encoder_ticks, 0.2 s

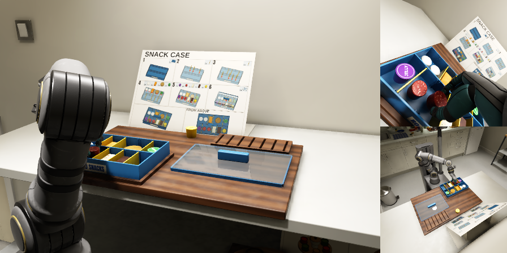R joints -65 -36 -26 134 -47 56 59, 346 110 69, 0 -1 -100, 100 0 0, 18, tips 13 18 104, 13 59 105, 5 38 53. Torso joints 392. Base. Camera -365 -441 406, 88 35 -31, 36 -93 -2
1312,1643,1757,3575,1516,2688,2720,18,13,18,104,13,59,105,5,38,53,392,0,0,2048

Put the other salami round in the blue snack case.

1325,1654,1753,3612,1500,2644,2744,3,14,28,102,14,50,103,5,38,52,392,0,0,2048
